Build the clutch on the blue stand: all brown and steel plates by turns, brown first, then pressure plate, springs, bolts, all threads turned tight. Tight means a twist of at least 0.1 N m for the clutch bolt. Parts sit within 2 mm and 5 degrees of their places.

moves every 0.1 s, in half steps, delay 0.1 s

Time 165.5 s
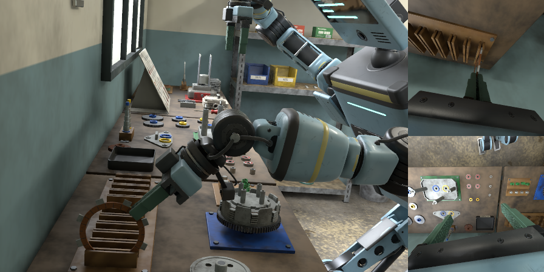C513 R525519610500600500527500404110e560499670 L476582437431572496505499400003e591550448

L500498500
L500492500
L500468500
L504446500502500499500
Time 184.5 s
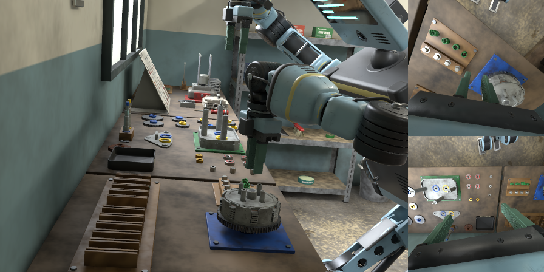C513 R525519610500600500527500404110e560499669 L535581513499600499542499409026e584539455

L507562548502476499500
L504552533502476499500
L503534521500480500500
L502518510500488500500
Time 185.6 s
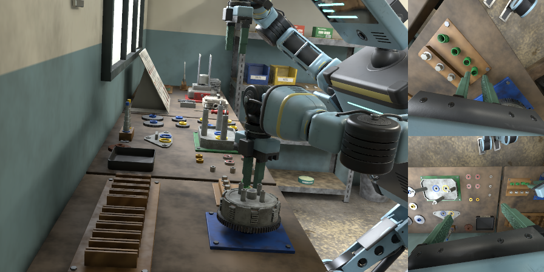C513 R525519610500600500527500404110e560499670 L536596525500600498561499421026e580546462

L498524505
L498528505502500499500
L499522503
L500514500
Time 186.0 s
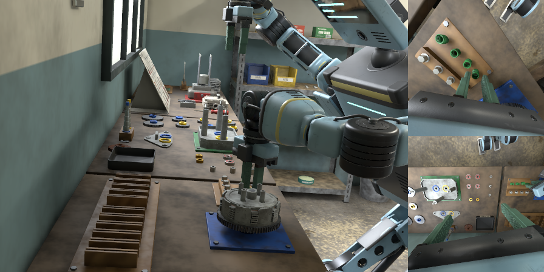C513 R525519610500600500527500404110e560499670 L536599525500600499561499421026e580549462

L500508500
hold
hold
L500500500500498500474
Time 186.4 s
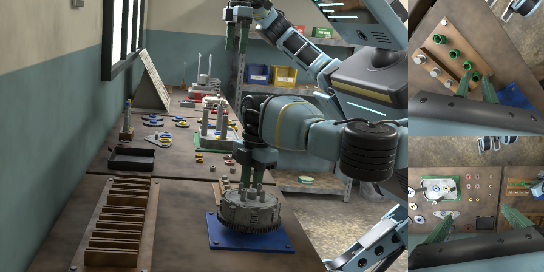C513 R525519610500600500527500404110e560499670 L536602525500600500561500421026e580550462

hold
L500500500500500500500
hold
L500496500500502500500
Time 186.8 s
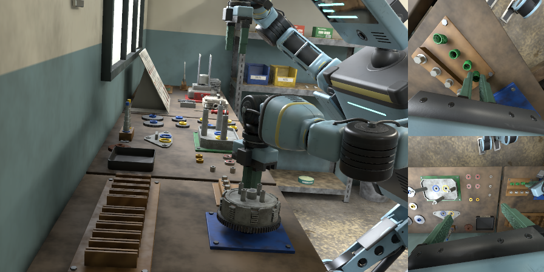C513 R525519610500600500527500404110e560499670 L536602525500600500562500422015e580550462

L500478500500510500500
L498456496500520500500
L496428482500524500500e503456488
L494410463500524500500e510446478
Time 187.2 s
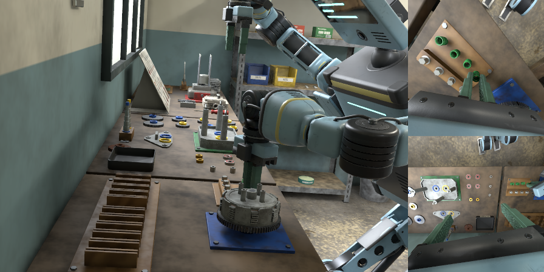C513 R525519610500600500527500404110e560499670 L536597525500600500556500417015e580548462

L488410441500524500500e516450473
L484422423500524500500
L480442410500522500500
L480462399498522501500
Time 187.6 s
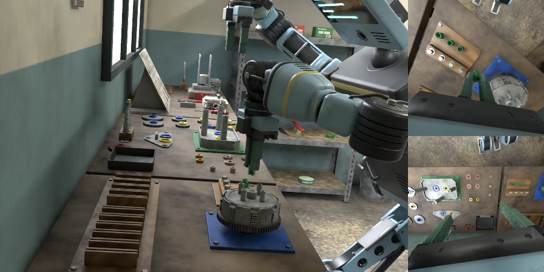C513 R525519610500600500527500404110e560499670 L534579514500600500540500408015e583538456

L476482392498524501500
L476492392498524501500
L479498402500524500500e528496469
L483502415501524502500e527494472
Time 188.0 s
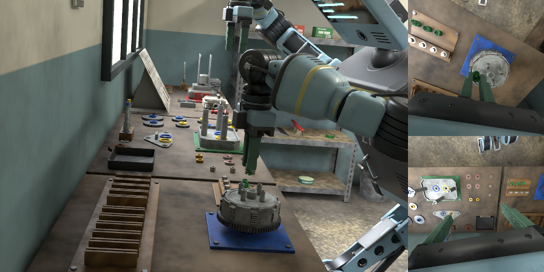C513 R525519610500600500527500404110e560499670 L529574491500600500524500403015e590536448

L487506444499524503500
L493510470498522501500
L498510490498514501500
hold
